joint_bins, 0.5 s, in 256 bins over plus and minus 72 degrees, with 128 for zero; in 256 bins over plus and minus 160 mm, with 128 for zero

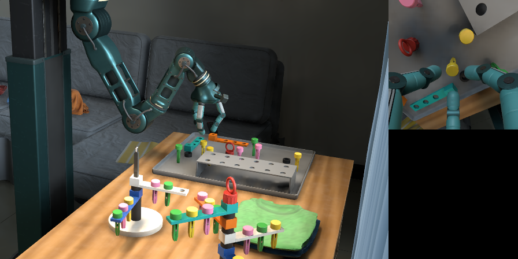R joints -2 23 129 17 -112 167, 471 46 117, 3 0 -100, -89 -46 -3, 37, tips 0 -27 153, 23 13 153, -23 13 152. Torso joints 535. Base. Camera 965 -1640 702, -28 90 -32, 95 31 5

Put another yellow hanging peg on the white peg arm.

127 127 129 127 128 128 63 128 128 128 128 128 128 128 128 128 128 128 128 128
